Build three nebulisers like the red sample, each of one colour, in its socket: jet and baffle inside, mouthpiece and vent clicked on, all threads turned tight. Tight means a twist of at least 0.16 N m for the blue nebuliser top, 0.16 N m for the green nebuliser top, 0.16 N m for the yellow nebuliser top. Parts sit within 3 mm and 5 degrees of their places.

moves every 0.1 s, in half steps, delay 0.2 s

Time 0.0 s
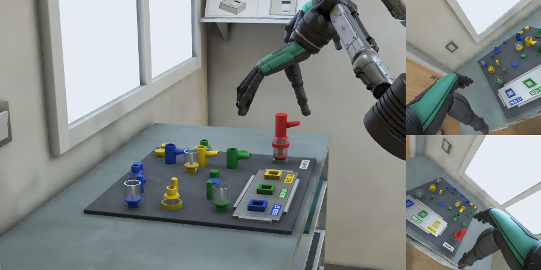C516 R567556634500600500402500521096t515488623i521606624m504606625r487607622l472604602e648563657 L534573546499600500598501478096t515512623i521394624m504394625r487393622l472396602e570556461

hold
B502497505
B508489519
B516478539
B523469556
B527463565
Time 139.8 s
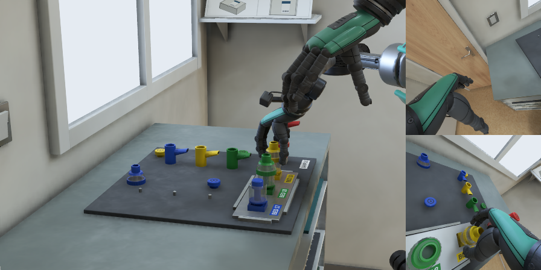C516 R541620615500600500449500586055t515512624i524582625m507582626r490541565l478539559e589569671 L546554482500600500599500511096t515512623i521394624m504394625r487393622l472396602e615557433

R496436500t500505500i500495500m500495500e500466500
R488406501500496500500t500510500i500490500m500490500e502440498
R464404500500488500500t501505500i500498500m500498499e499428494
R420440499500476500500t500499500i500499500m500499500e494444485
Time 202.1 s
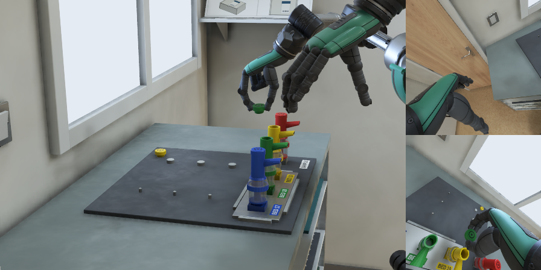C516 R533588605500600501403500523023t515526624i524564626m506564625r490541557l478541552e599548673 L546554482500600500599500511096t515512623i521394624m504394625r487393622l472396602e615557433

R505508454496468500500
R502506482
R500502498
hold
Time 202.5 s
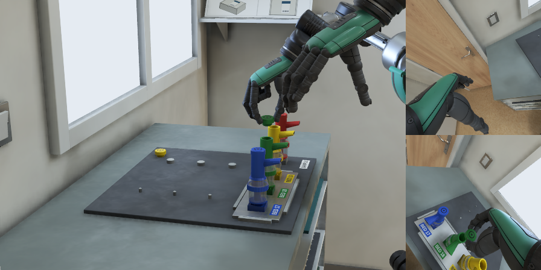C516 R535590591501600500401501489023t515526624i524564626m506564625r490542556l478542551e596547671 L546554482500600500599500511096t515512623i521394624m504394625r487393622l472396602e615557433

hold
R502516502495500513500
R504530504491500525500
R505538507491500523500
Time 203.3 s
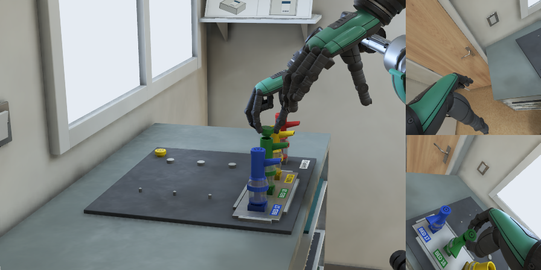C516 R536597591487599494402486489023t515526624i524564626m506564625r490542556l478542551e600555676 L546554483500600500599500511096t515512623i521394624m504394625r487393622l472396602e615557433

Rt504527491i497483494
R502506502
hold
hold
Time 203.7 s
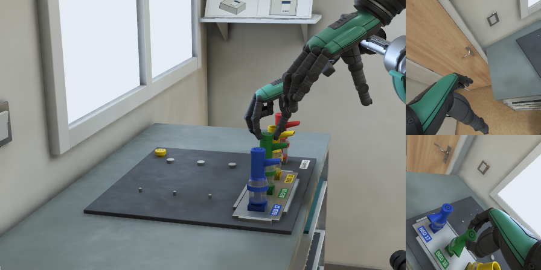C516 R536599591486599494402486489023t515526624i524564626m506564625r490542556l478542551e600555676 L546554482500600500599500511096t515512623i521394624m504394625r487393622l472396602e615557433

R498504500t502515496i498490497m500494498
Rt500501500i500499500m500499500
Rt500499500i500501500m500501500
R500502502t500499500i500502500m500502500
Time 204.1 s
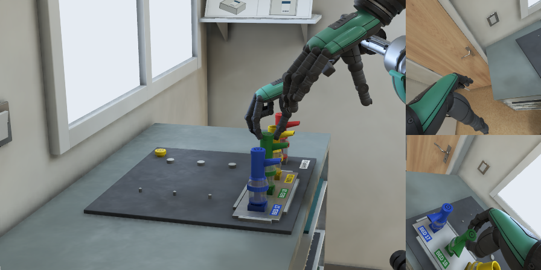C516 R535599591487599494402486489025t514524624i525564626m506565625r490542556l478542551e600555676 L546554482500600500599500511096t515512623i521394624m504394625r487393622l472396602e615557433

Rt500499500i500502500m500502500
Rt500498500i500502500m500502500
R500500500t501493500i499509500m500508500r500498502l500499501
R500496500t501495500i499508499m500507500r500498506l501498505
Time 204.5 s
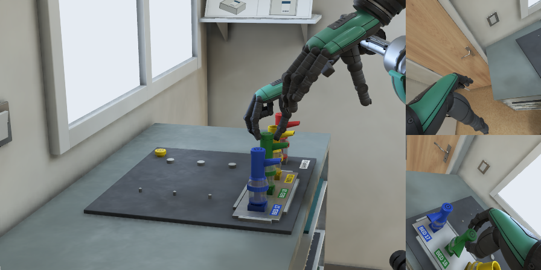C516 R535600591487599494402486489029t514523624i525567626m506567625r490542556l478542551e600555676 L546554482500600500599500511096t515512623i521394624m504394625r487393622l472396602e615557433

R500484500t501498500i499505499l500499503e502488498
R500474500t500507500i500494500m500495500r500500508l501498507
R500470500t500506500i500495500m500495500r500500505
R500476500500500496500t500506500i500495500m500495500
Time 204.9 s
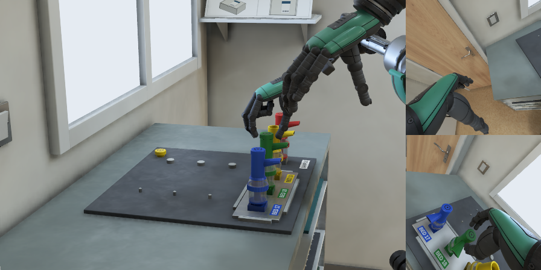C516 R535597591487599494402486489038t515520624i524573625m506573625r490540563l478540556e601553676 L546554482500600500599500511096t515512623i521394624m504394625r487393622l472396602e615556433

R500488498503500490500t500504500i500494500m500495500l500500501
R500500498508500485500t500504500i500495500m500495500
R500504498508502481500t500504500i500495500m500495500
R500504498508500483500t500504500i500494500m500495500
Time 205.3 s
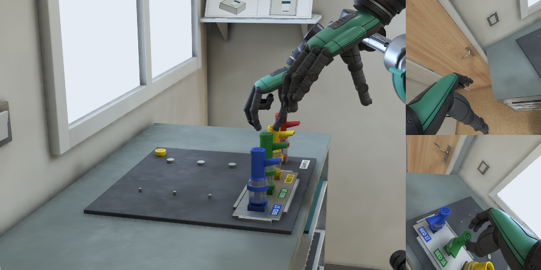C516 R536594591492600497401492489023t515527624i524565626m506566625r490540566l479539559e599551674 L546554482500600500599500511096t515512623i521394624m504394625r487393622l472396602e615557433

Rt500504500m500495500
Rt500504500i500494500m500495500
R502500502t500504500i500494500m500495500
R502504502t500504500i500494500m500495500
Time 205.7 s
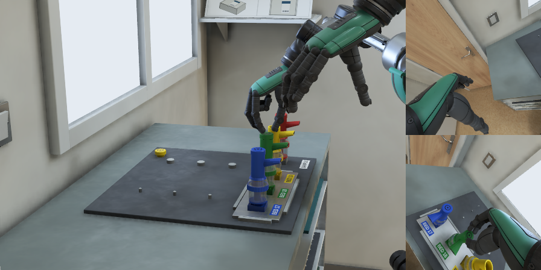C516 R536595591500600500401500489012t515531624i524559626m506559625r490540566l479539559e596549672 L546554482500600500599500511096t515512623i521394624m504394625r487393622l472396602e615557433

R502512500t500504500i500494500m500495500
R500520500t499504500m500494500
R500528500t499505500
R500536502t500503499i500498499m500499499
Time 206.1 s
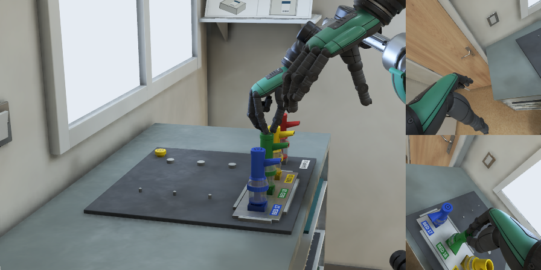C516 R536596591499600500401499489001t515536625i524550626m506553625r490540566l479539559e596549672 L546554482500600500599500511096t515512623i521394624m504394625r487393622l472396602e615556433

R500544502t500508497i499497499m500498499r500500499l500500499
R498542504t501509498m500497499r500500498l500501498
Ri499496499r500500497
R500540504l500500498
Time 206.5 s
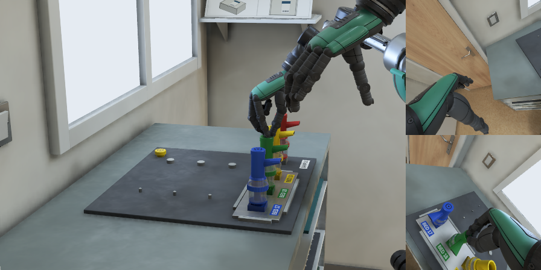C516 R536598591498600499401498489000t514535625i523548625m506549624r490540565l479539558e596550673 L547554482500600500599500511096t515512623i521394624m504394625r487393622l472396602e615556433

hold
hold
R500516504t502511496r500501499
R497492508501502494500t502506498i500502501m500504501r500501500
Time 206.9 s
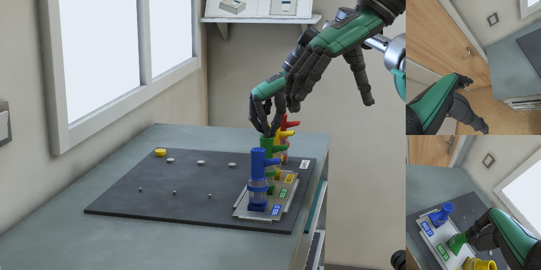C516 R536598591498600499401498489000t514535625i523547625m506548624r490540563l478539557e596551673 L547554482500600500599500511096t515512623i521394624m504394625r487393622l472396602e615557433

R475464529500506496500t501494499i503515502m501517502r500500502l501500502e512488503
R452438555500512500500t500481500i501525501m501525501r500499503
R435442580500518502500t500480501i502525500m500523501r500500502l500500502
R426464591500522500500i499517499m499513500r500500502l500500502
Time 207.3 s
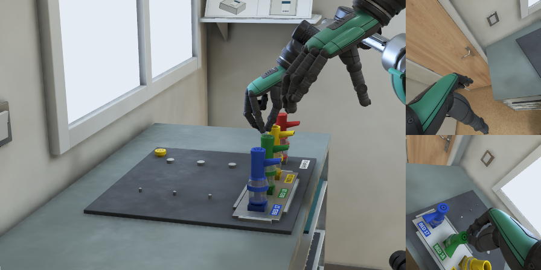C516 R531592596500600500400500493015t515531624i525560626m507563625r490540564l479539558e598549673 L546555482500600500599500511096t515512623i521394624m504394625r487393622l472396602e615557433

R417488598500522500500t500494500l500500501
R413498599502522500500
R413502601502524500500e490500495
R415500600502524500500e485494490
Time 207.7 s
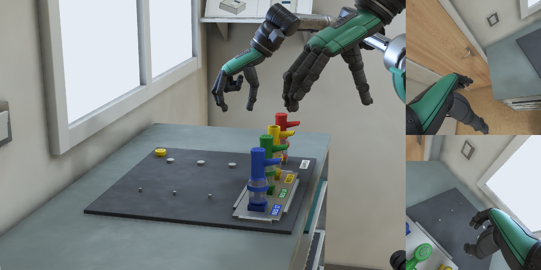C516 R515587615500600499400501508043t515518625i524576625m506576626r490540566l479539560e599551674 L546554482500600500599500511096t515512623i521394624m504394625r487393622l472396602e615557433

R415500598502524502500e481494488
R415504598502522502500e474496483
R415516596500522502500e470498481
R418532594500522502500
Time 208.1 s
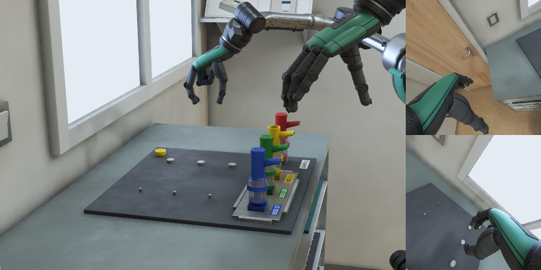C516 R498588634501600500403501524044t515517625i524576625m506576626r490540566l479539560e595550672 L546554482500600500599500511096t515512623i521394624m504394625r487393622l472396602e615557433

R427558585502520502500
R436578576502518502500
R443596564502516502500
R450604557502514502500
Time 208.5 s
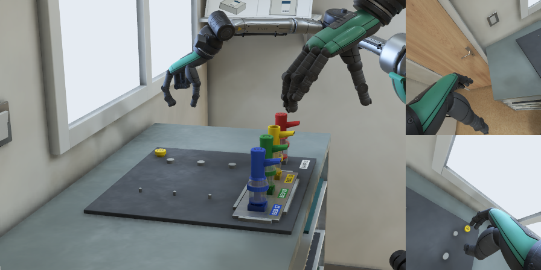C516 R481600653501600499408501538044t515517625i524577625m506576626r490540566l479539560e587552667 L546554482500600500599500511096t515512623i521394624m504394625r487393622l472396602e615556433

R454610551502512502500
R457604548502512502500
R466584537500510502500
R475558524500506502500
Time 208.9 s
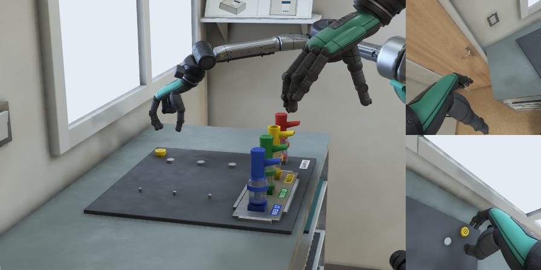C516 R473618663501600500411501545044t515517625i524577625m506576626r490540566l479539560e579559662 L546554482500600500599500511096t515512623i521394624m504394625r487393622l472396602e615556433

R487530511
R496512504
hold
R500500500
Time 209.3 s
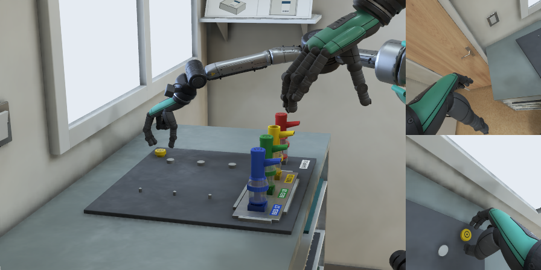C516 R470626666500600499412500548044t515517625i524577625m506576626r490540566l479539560e576563658 L546554482500600500599500511096t515512623i521394624m504394625r487393622l472396602e615556433

hold
hold
R498510496
R496520496t500504500i500497500m500497500
R496528496t500506500i500495500m500495500
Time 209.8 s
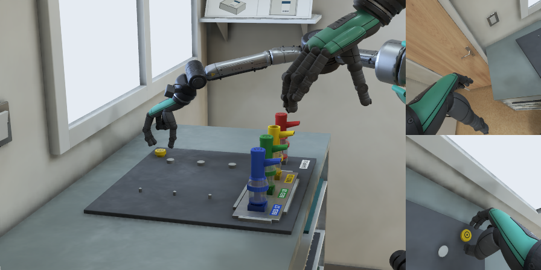C516 R469627666500600500412500548044t515517625i524576625m506576626r490540566l479539560e576564658 L546554482500600500599500511096t515512623i521394624m504394625r487393622l472396602e615556433

R498526498500502500500t500506500i500495500m500495500
R500516498t500505500i500495500m500495500
R500506500t500505500i500495500m500495500
Rt500504500i500495500m500495500
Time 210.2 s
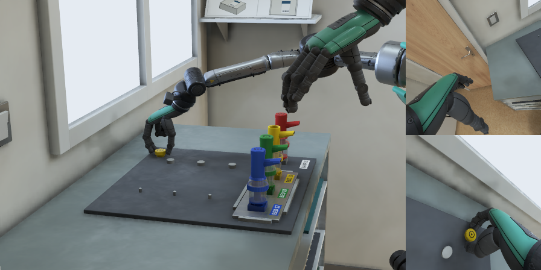C516 R469632665500600500413500549032t515524625i524571625m506570626r490540566l479539560e574566657 L546554482500600500599500511096t515512623i521394624m504394625r487393622l472396602e615557433

Rt500505500i500495500m500494500
Rt500500499i500494500m500500499
Rt501511497i499495499m500495498r500500499l500500499
Rt502522493i498492497m500491496r500500497l500500497
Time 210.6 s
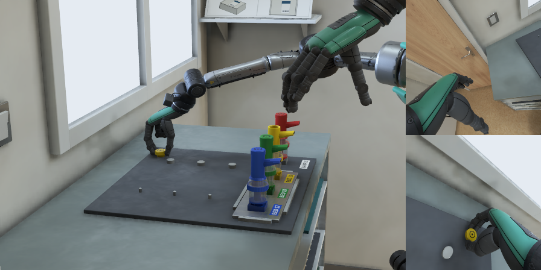C516 R469632665500600500413500549026t515525625i524565626m506567626r490540566l479539560e574566657 L546554482500600500599500511096t515512623i521394624m504394625r487393622l472396602e615556433

R500488500t502523493i498492497m500490496l501500497
R500468500t502520494r500500497
R515440492500494500500r500500497l501501497e516466520
R539418474500486500500i499490497
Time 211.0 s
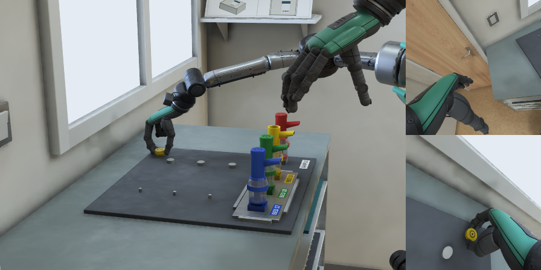C516 R469629665500600500413500549024t515527624i524566625m507566625r490540563l479539557e574565657 L546554482500600500599500511096t515512623i521394624m504394625r487393622l472396602e615557433

R559402460500480500500t502521494r500500497l500500498
R563394456500480500500t502524492i498488496m499488496r500500497l500500498
R561392456500478498500t502527491i498487496m499487495l500500498
R561396456500478498500t503528490r500501497l500501498
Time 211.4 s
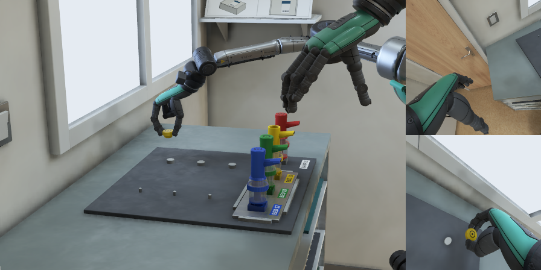C516 R480609658499600500407499537023t515527624i524566625m506566625r491540559l479540553e585556666 L546554482500600500599500511096t515512623i521394624m504394625r487393622l472396602e615557433

R568406451498476498500
R578420444498472498500r499501498l500501499
R589440437498468498500
R598462432500464498500
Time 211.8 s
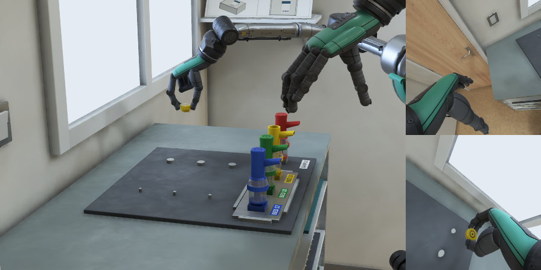C516 R491593649499600500403499523023t515528624i524566625m506566625r490541557l479541552e596554673 L546554482500600500599500511096t515512623i521394624m504394625r487393622l472396602e615557433

R602482428500464498500r500502499l500501499
R605492425498462498500
R605502425498462498500
R605504425498462498500
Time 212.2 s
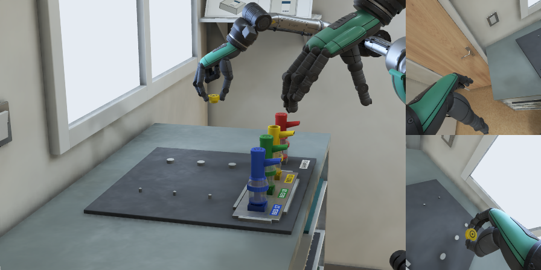C516 R511588636499600500400499499023t515528624i524566625m506566625r490543556l478542551e607558679 L546554482500600500599500511096t515512623i521394624m504394625r487393622l472396602e615557433

R602508426498464498500
R600510428500464498500
R589512437500468498500
R567510453498476498500
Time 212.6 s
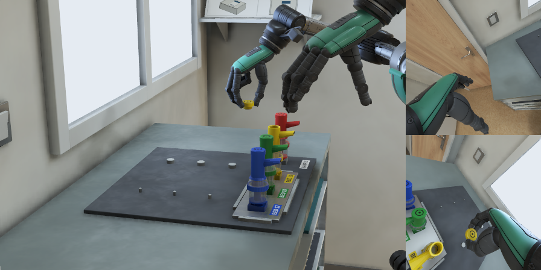C516 R532589621499600500403499474023t515528624i524566625m506566625r490543556l478542551e616564683 L546554482500600500599500511096t515512623i521394624m504394625r487393622l472396602e615557433

R541506470498484498500
hold
R504502496
hold
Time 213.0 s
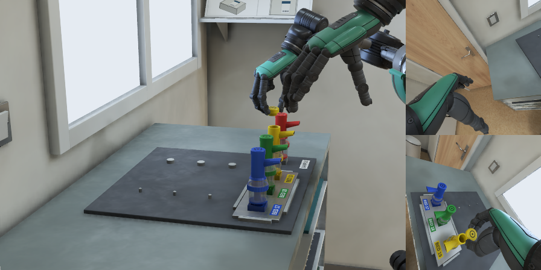C516 R542590614500600500407500462023t515528624i524566625m506566625r490543556l478542551e620566683 L546554482500600500599500511096t515512623i521394624m504394625r487393622l472396602e615557433

hold
R504516502498500500500
R506532503
R504538502498500500500
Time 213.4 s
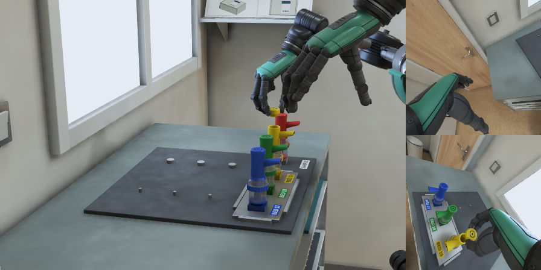C516 R542593615500600499407500462023t515528624i524566625m506566625r490543556l478542551e620567683 L546554482500600500599500511096t515512623i521394624m504394625r487393622l472396602e615557433

R502532502
R500526500
R500522500
R500512500
